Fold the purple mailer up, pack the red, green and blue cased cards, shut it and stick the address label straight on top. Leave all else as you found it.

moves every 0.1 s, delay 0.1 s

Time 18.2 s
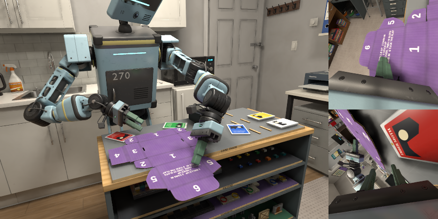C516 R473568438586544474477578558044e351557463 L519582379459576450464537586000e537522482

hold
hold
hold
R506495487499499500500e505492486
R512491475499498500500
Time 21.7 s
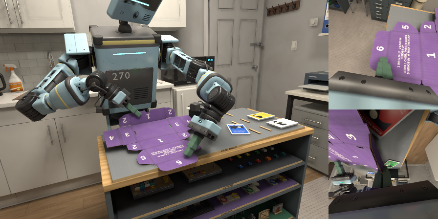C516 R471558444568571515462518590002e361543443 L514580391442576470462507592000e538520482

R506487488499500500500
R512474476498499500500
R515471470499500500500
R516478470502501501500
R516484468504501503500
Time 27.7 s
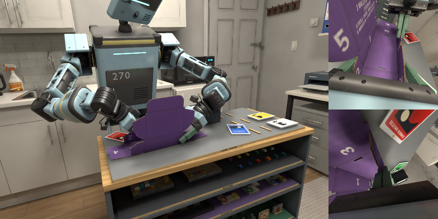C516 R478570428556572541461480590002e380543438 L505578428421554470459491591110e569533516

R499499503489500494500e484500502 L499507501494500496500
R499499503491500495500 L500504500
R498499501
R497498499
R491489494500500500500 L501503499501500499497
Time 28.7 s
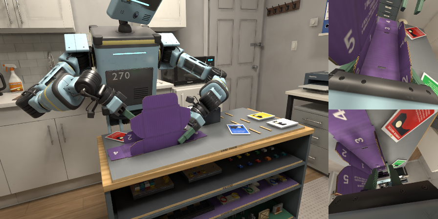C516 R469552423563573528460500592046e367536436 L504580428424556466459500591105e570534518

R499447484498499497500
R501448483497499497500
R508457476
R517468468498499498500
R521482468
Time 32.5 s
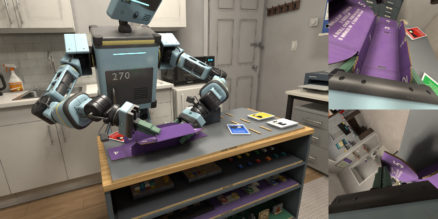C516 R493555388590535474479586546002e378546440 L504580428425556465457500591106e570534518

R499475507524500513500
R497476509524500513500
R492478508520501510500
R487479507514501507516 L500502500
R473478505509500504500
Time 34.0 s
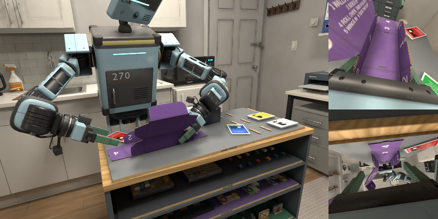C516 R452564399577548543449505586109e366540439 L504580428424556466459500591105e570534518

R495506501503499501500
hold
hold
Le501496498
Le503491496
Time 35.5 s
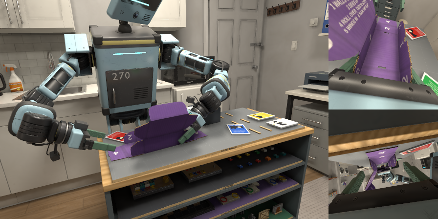C516 R452567400575547546448500585109e368541439 L504580428424556465459500591105e573524514

R532520519500498501500
R522512512499498500500
R510508510
R503505509500501500500
R505504507500508500500
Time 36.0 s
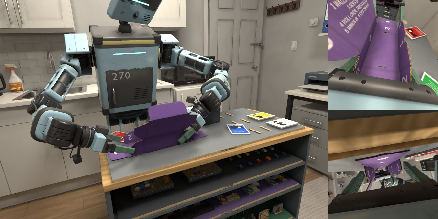C516 R462574408574547548446500584109e373546441 L504580428424556466459500591105e573524514

R509505505500514500470
R508504502500511500500
R506501499500504500460e497500500
R505500500500500500490
R506500502500500500490
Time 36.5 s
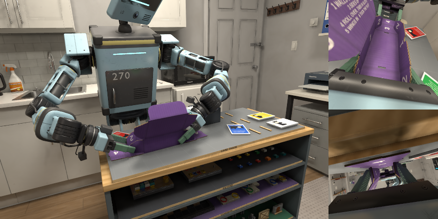C516 R466576409580547537458500591066e369548444 L504580428424555466459500591105e573524514

R508500504500500500490
R510500505500500500490
R511500505500500500490
R512500506500500500471
R513500507
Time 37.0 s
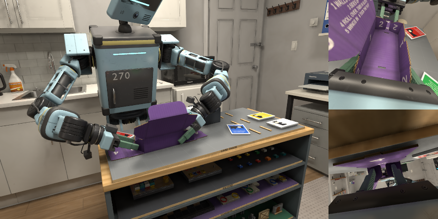C516 R470575411580548537458500591039e371549444 L504580428424556466459500591105e573524514

R513500507
R513501506
R513501506500500500518
R512500506
R510500505500500500538
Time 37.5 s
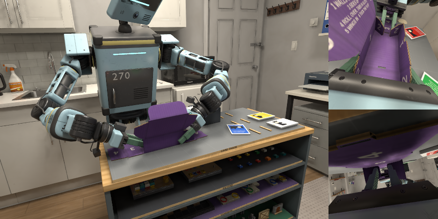C516 R477575414580548537458500591042e375550444 L504580428424556466459500591105e573524514

R507500503
R505501502500499500513
R504500502
R504500502 L499502500
hold
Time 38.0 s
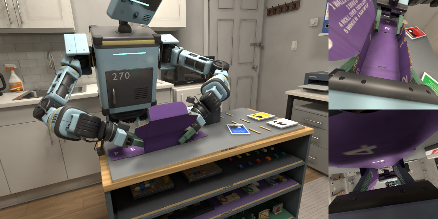C516 R479575415580548537458500591068e376550444 L505580428424555465459500591105e573524514

R503499501500500500490
R501490500500500500490
R497479498499499499490
R486469492494497497490
R478466489487494495460
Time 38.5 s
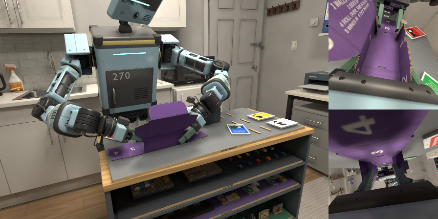C516 R479569415580548537457502590048e376549443 L505580428424555466459500591105e573524514

R477475487478489492460
R481489490472485490465
R483497491470484490500
R484500492469483490500e487495500
R485501491469483490500
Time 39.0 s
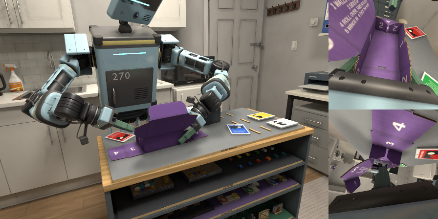C516 R467560409578554531440552561000e366544442 L505580428424556466459500591105e573524514

R485500492469482491500
R484500492469482492500
R484501491469481492500
R483503490469480493500
R480505490470480494500
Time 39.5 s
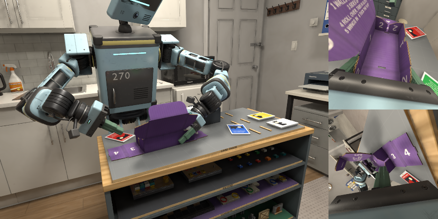C516 R459561405576559525438578507000e362543442 L505580428424556466459500591105e573524514

R475510488471481496500
R471516485473483498500
R471521485482490501500
R475523487492497504500
R485515492
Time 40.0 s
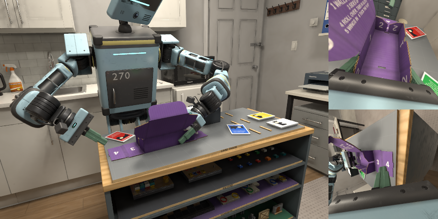C516 R445568399571568517443570457000e354541445 L505580428424556466459500591105e573524514

hold
R500501500
hold
R501502500500500501500 L499501500
R503509501498500504500 L499497500499500504500
R505515503497501506500 L500493500497500507500
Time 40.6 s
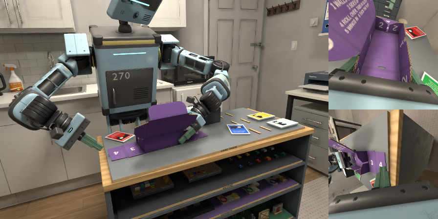C516 R443573398568571516440567456000e353541445 L504580428423554466459500591105e573525515

R506512504497501506500 L502490500496500507500
R507505504497500506500 L502491500497500506500
R512502506498500504500 L501495500498500504500
R516502508
R515496508501500499500 L500501500501500499500
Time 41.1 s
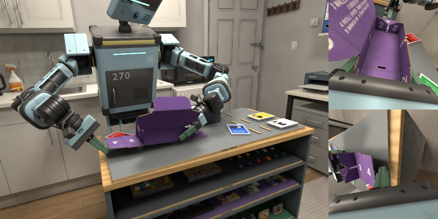C516 R447576400562577513435560454000e356542444 L505576428419546464459500591105e573528517

R512487506501500497510 L499503500501500498500
R511484506502500495509 L497503499501500497500
R511487506503499494524 L496504498502499497500
R510491504505499491500 L497504498502500497500
R509494503506498488540e502505503 L498505499502500497500
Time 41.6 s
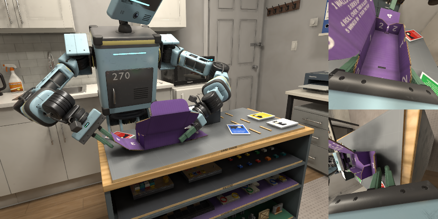C516 R453570403568572515440566456018e358542444 L505579428422552465459500591105e573526516

R513496505507497486529 L497504499501500497500
R517496506507497486522 L498504499501499497500
R521495508505498490500 L500503499
R524493510503499494500 L500502499501500499500
R526493510501500500500 L500502500
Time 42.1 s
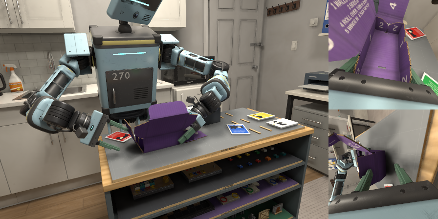C516 R462567406581554525457582461062e362547446 L504580428424555465459500591105e573524514

R526495509499501506497
R524498508495503514500
R521503508492504520496 L500502500501500499508
R519504506490505524500
R517505505489505526495
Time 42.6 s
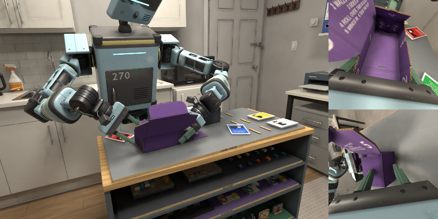C516 R474566410568571518440568458054e371544440 L504580428425556465458500591105e573524514

R513505503488506527500
R509506501487505527495
R505507500487505527500
R503508501488504525495
R500509501488504523500
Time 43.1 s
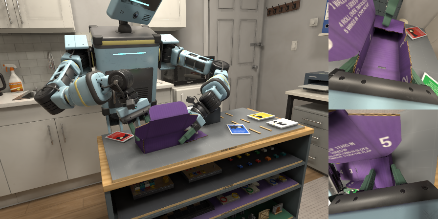C516 R479569411521597493411516457042e394532431 L505580428425556465458500591105e573524514

R498510501489503521490
R496510500492503518500
R497510501495502513487 L498502500500501501500
R496510500496502509500
R498511501498500506490
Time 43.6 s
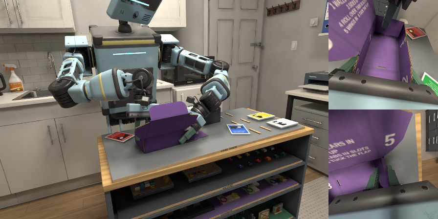C516 R476571410492597478409484462024e405527431 L505580428425556465458500591105e573524514

R497510500500498504490
R499511501501496501491
R500509501502497498500
R501509501503499496500
R502509502505500493500e487505499
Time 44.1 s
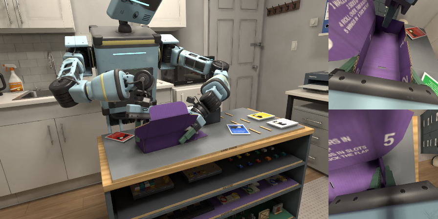C516 R475572409490597477411482459012e405527431 L505580428425556465458500591105e573524514

R502510502507500489500
R503510502509499486490
R503510503509499485500
R503510502505500492497
R502512502502500499500
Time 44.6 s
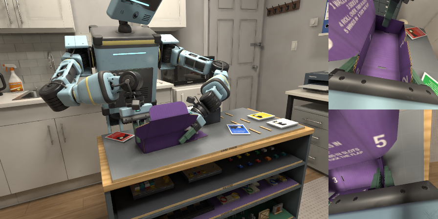C516 R475572409511598487409505459009e395531431 L505580428425556465458500591105e573524514

R501515502500500503500
R501518502499499504500
hold
R501518502
R501518502502500501500
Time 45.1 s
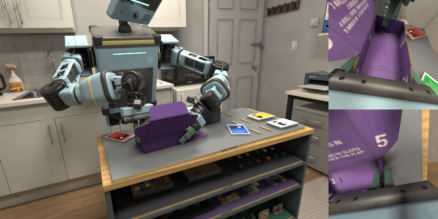C516 R475573409507598484409500458008e397530431 L505580428425556465458500591105e573524514

hold
R501517502502500501504
R501516502501500501513
hold
hold
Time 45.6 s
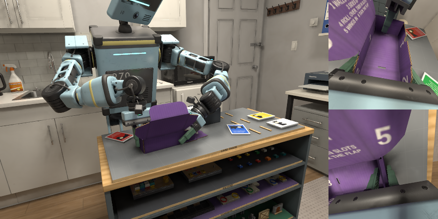C516 R476577410507599486409500458022e397532431 L505580428424555465458500591106e573524514

hold
R499498499
R499488499
R498476499
R498470499
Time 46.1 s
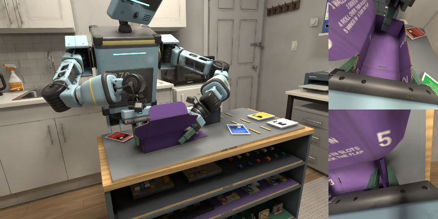C516 R476572410507599485409500458022e397530430 L504580428424555466459500591106e573524514

R500472500500500501500
R505482502499501505500
R509493505498501509500e523487500
R510501506497501509500e523488501
R508505504497501507500e518490501
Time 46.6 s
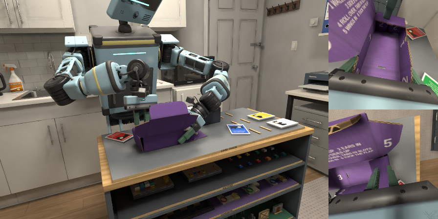C516 R478564411497598483409490460022e405523429 L504580428424556466459500591105e572524514

R504508502e510494500
R502509500e503497500
R500510500500500500500e500501500
R500510500
R500510500
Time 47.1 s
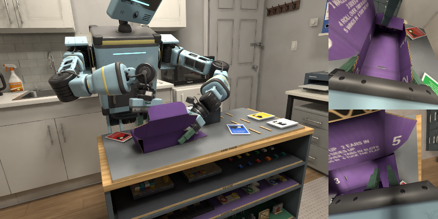C516 R479567411493598481409486460022e407522429 L504580428424556466459500591105e572524514

R500511500
R500512500
R500512500501500500500
hold
hold
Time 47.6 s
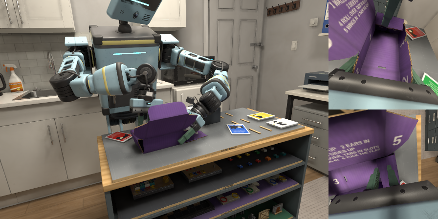C516 R479568411492598481409485460023e408522429 L504580428424556466459500591105e572524514

R500501500
R500489500
R499473499501500497500e492481492
R495465497503499493540e484475489
R486478494507497484500e460493491
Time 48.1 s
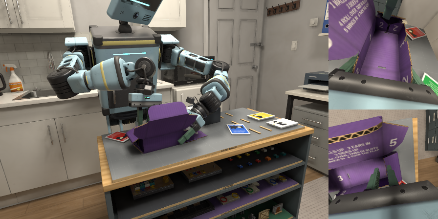C516 R478558411496598483409490460022e405515427 L504580428424556466459500591105e573524514

R479495491512495475500e437514496
R475506490514494471500 L500501500
R477507490514494469500
R478506491514494469500
R477506491514494469500
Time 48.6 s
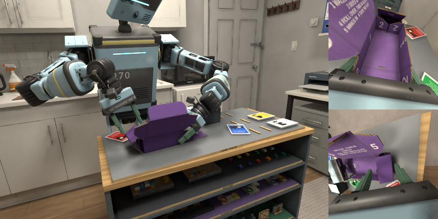C516 R466558406547588506423545454062e371527431 L504580428424556466459500591105e573524514

R475506490514495469500
R474507490513495471500
R480514492509497479500
R489521495505498488500
R496516499502499495500
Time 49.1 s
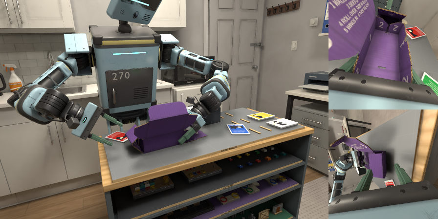C516 R455564402579557523454579461062e356538442 L504580428424556466459500591105e573524514

hold
hold
R500501500500500500500
hold
hold
